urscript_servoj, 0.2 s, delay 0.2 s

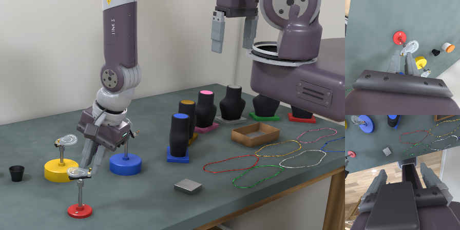R joints -37 22 11 111 0 36 37, 349 30 347, 0 0 -100, 0 -100 0, 94. L joints 43 49 31 103 -23 -21 -84, 350 415 118, 30 9 -95, 85 43 30, 18. Torso joints 883. Camera -622 1009 624, 73 -60 -32, -62 -78 7
servoj([-0.6466, 0.3789, 0.1880, 1.9441, -0.0004, 0.6310, 0.6474]) # right
rq_move(0) # right
servoj([0.7467, 0.8579, 0.5409, 1.7957, -0.4013, -0.3641, -1.4588]) # left
rq_move(206) # left
set_torso([0.883])

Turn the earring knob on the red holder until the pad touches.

servoj([0.7470, 0.9099, 0.4491, 1.8565, -0.3793, -0.3851, -0.6099]) # left
